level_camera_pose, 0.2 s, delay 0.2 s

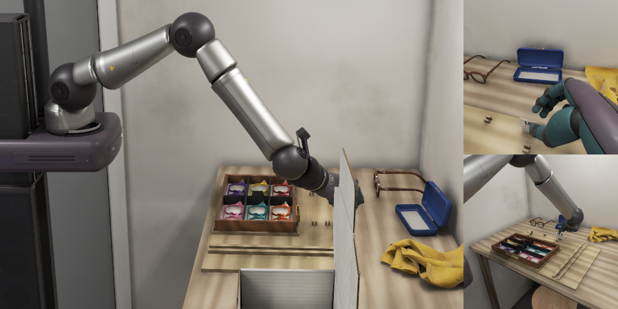R 260 655 1637, 11 78 61, 99 -6 -10, 15, tips 15 31 125, 24 62 126, 6 62 126, -10 41 66, -22 39 60. Base. Camera 731, 0 31 95, 100 1 0
R565664659511578561599494490015t500500500i500500500m500500500r500500500l500500500 B500500500

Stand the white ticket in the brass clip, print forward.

R565670660511578561599494490014t500503500i500497500m500497500
